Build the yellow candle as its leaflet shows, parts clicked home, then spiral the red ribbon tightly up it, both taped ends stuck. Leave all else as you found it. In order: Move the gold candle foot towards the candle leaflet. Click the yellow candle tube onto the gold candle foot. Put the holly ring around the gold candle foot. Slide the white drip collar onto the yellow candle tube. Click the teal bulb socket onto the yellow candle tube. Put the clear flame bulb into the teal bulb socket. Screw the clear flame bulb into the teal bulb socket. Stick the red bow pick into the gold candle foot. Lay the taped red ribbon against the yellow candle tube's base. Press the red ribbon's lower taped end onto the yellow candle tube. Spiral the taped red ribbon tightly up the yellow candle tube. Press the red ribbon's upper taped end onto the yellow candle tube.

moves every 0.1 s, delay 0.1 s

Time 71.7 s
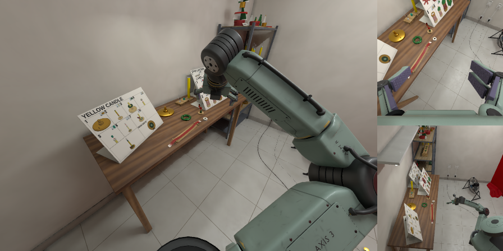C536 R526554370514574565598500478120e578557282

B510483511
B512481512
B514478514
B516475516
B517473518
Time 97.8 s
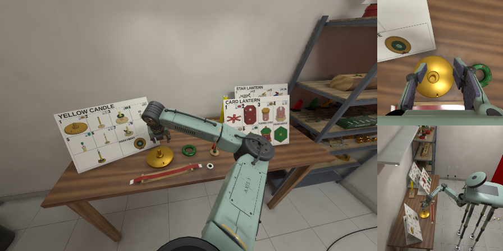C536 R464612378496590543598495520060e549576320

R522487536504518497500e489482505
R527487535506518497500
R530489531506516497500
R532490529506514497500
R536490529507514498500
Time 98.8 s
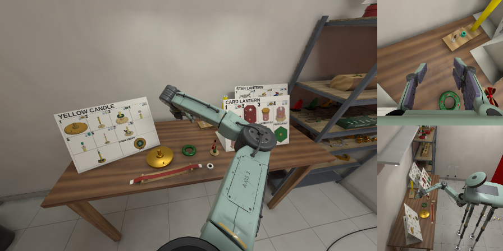C536 R502600412531578554592490461060e549567319

R544490528508513497500
R545490529508513498500
R545490528508514498500
R544490528508514498500e493495503
R544490528508513497500
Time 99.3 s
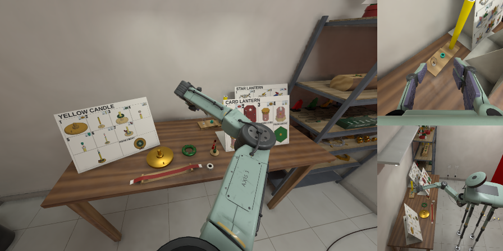C536 R526595427549569554578493438060e547565320

R544489528508513497500
R544489528508514498500
R539491525507512498500
R528493518506508498500
R518496512504505498500
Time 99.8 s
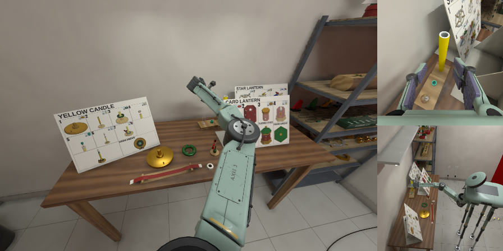C536 R548590440562561549562499422060e538566325

R510497507503503499500
R504499504
hold
hold
R500500500500501500500
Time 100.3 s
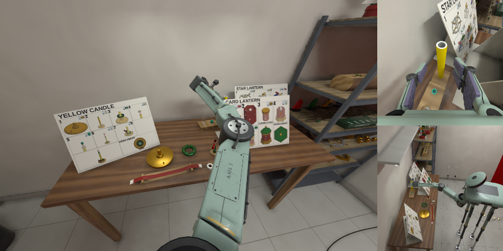C536 R551589442564559549560501420060e536566326

hold
hold
R500500500
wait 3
R509507506500499499484
R519515512
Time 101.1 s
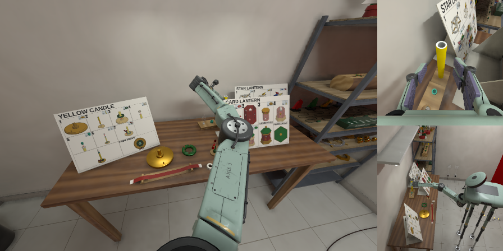C536 R553590443565559548560500420059e536567327

R523519515
R521518515
R515513512
R509510508
R505505505
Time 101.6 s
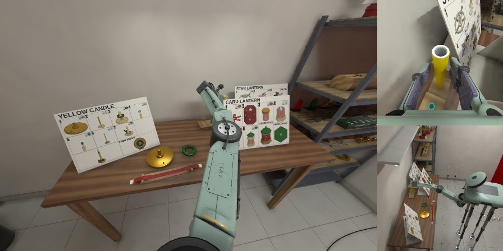C536 R562598450565559548560500420044e529572330

R501501502
hold
hold
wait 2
R500501500
hold
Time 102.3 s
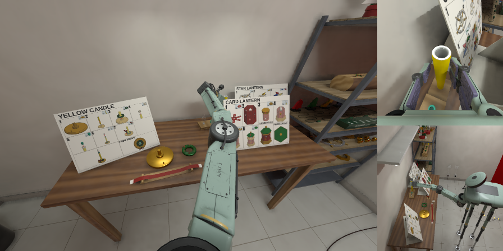C536 R562598450565559549560500420044e528572331

hold
hold
R500500500500500499460
R500500500500500499460
R500500500500500500460
R501500500500500500462
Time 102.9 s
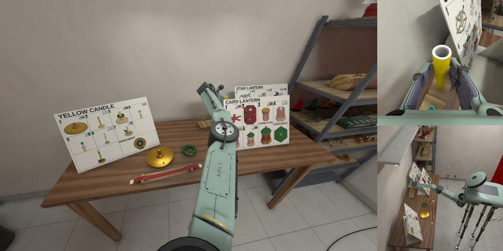C536 R562599450565558549560500420034e528572331

hold
hold
hold
hold
hold
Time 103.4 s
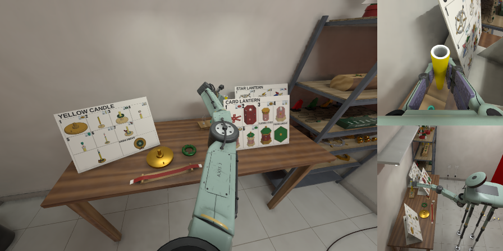C536 R563599450565558548560499420024e528572331

hold
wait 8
R499498501
R499495501
R500484500
R500469500
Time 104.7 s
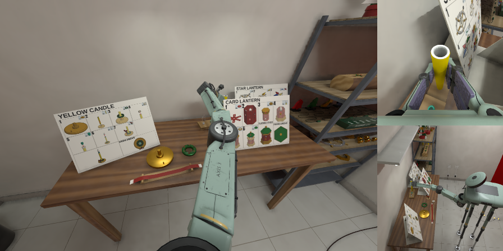C536 R563597450565558548560499420024e527571331

R497460498500499501500
R493460494
R488466489500497500500e519480490
R480476482499494500500e536483483
R473484477499493501500e539487480
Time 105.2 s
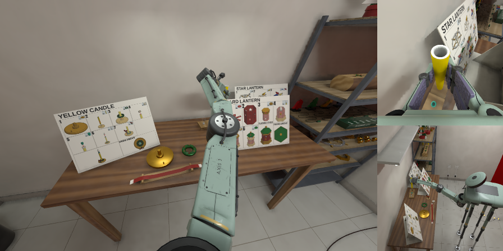C536 R558578447563558551563500422024e533561327

R467485472499492501500
R463483468498491501500
R461484466498490502500
R459486466498490502500
R459490466498490501500
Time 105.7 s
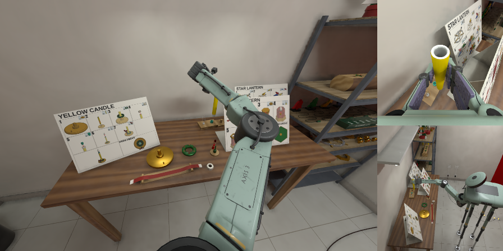C536 R539569430553560560575500434024e549555316

R460494467499490500500e514491486
R460497467500490500500
R460499466499490501500
R460501466499490501500
R459503466500490500500
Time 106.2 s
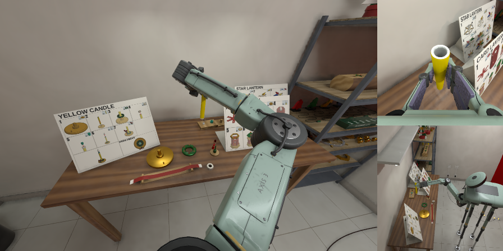C536 R517566412540560569586500449024e556552309

R458504466500490500500
R458505465500490500500e502497497
R458505465500489500500
R457504464500489500500
R458504465499489500500
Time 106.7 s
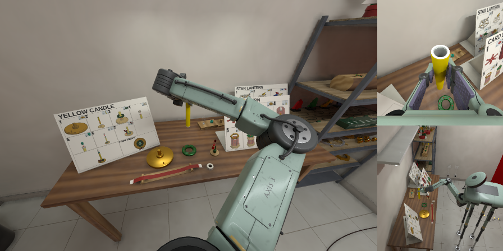C536 R495568394527559576594500467024e557552308

R457505465500489500500
R458504466500490501500
R458505465500490501500e489495507
R458505465500489500500
R460506467500490500500
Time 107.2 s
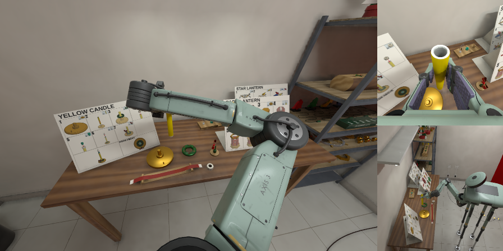C536 R472570375511558580599500486024e552550311

R470511476500492500500
R482517486500495500500
R492517494
R497513498
R500508500
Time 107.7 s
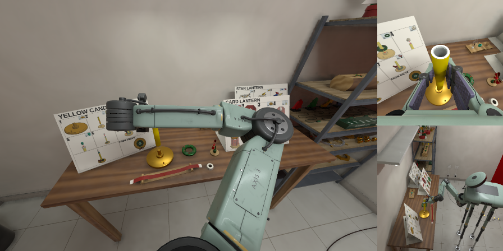C536 R460577365504558581600499496024e548552315

R501504500
hold
R500500500
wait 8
R499501501
R498502502
